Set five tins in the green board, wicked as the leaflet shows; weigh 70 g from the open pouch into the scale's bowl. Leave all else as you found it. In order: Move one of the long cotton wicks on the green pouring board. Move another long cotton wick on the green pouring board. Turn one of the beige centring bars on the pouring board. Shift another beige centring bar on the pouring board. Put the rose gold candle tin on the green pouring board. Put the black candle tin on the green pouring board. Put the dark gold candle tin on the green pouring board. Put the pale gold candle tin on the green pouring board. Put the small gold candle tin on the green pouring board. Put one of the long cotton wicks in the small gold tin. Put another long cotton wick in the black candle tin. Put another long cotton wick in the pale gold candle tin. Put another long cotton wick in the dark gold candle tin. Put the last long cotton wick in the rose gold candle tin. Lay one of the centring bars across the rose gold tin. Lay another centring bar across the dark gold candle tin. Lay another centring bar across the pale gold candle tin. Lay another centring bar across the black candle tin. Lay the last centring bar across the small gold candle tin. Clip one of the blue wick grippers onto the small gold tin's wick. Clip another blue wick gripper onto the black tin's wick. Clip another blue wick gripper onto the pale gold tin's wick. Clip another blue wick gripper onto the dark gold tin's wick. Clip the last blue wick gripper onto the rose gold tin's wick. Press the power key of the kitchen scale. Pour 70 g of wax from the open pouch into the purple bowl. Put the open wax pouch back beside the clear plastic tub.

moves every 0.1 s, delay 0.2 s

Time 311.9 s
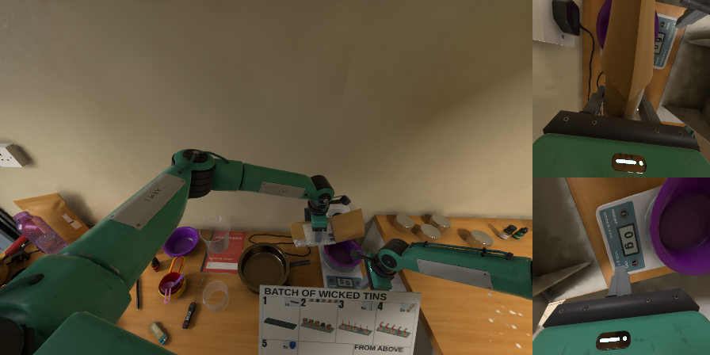C538 R585690334486599502515500599000e637577274 L546660368510599500493500400059e453575348 E518538

hold
hold
hold
hold
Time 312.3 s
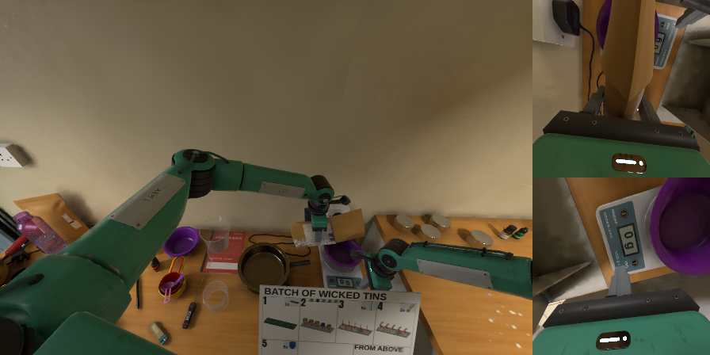C538 R585690334486599502515500599000e637577274 L546660368510599500493500400059e453575348 E518538

hold
hold
hold
hold
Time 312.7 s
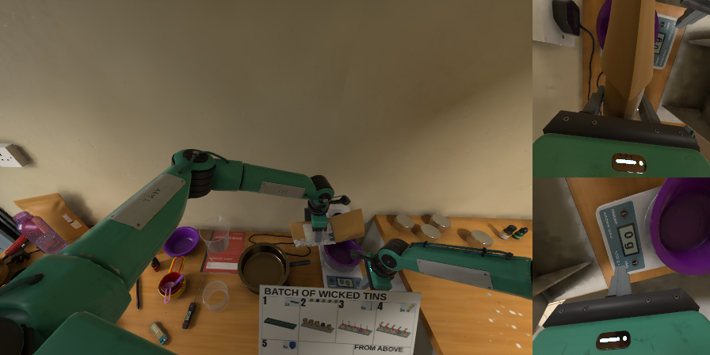C538 R585690334486599502515500599000e637577274 L546660368510599500493500400059e453575348 E518538

hold
hold
hold
hold
